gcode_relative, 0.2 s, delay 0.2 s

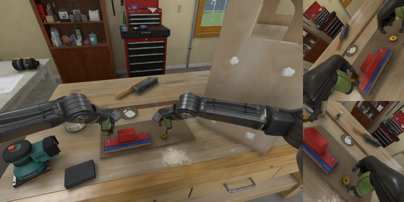R 534 -164 75, 0 1 -100, 97 23 0, 26, tips 15 18 125, 16 75 126, 6 43 74, -10 41 66, -21 39 60. L 535 61 109, -1 0 -100, -92 40 1, 12, tips 15 -27 124, 15 -64 125, 6 -45 63, -10 -43 56, -22 -42 51. Base. Head -12 36. Camera 110 -18 550, 79 -17 -59, -21 -98 0

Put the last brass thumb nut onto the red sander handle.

T1 G91 G1 X0.1 Y-0.4 Z-0.2 A0.0 B0.0 C0.0 S26.7
T2 G91 G1 X-0.1 Y0.5 Z-0.9 A0.0 B0.0 C0.0 S0.0
